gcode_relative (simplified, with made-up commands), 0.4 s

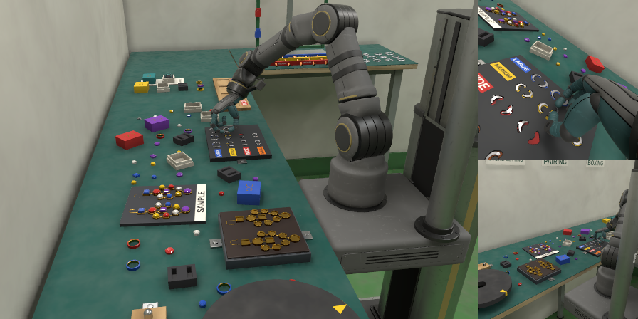R 342 -277 17, -7 33 -94, 98 21 0, 5, tips 15 26 91, 16 49 92, 6 38 55. Base. Camera 454 860 504, -12 -89 -45, -99 13 0

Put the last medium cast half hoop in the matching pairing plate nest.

G91 G1 X-0.2 Y-0.4 Z-0.4 A0.0 B0.0 C0.0 S0.0
M100 (thumb) 0.3 -1.2 -0.3
M100 (index) -0.7 1.6 0.2
M100 (middle) 0.0 -1.0 2.1
